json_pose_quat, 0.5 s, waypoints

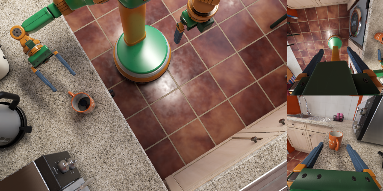R 184 -451 995, 96 19 -21, 19 -98 1, 80. L 328 -32 1232, 0 0 -100, 0 -100 0, 80. Camera 511 -303 1972, -13 8 -99, 52 85 0
{"right": {"position": [0.184, -0.451, 0.995], "rotation": [0.058, -0.773, -0.078, -0.626], "gripper": 0.080}, "left": {"position": [0.328, -0.032, 1.232], "rotation": [0.001, -1.000, -0.001, 0.000], "gripper": 0.080}}

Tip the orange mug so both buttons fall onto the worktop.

{"right": {"position": [0.257, -0.444, 0.960], "rotation": [0.113, -0.763, -0.145, -0.619]}, "left": {"position": [0.329, -0.032, 1.232], "rotation": [0.000, -1.000, -0.001, 0.000]}}
